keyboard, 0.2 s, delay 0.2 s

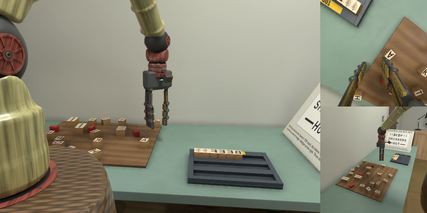R -9 297 966, 0 100 -1, -88 0 -47, 44. Base. Camera 386, 0 25 97, 100 0 0

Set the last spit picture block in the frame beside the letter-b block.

> a44 f4 w25 e9
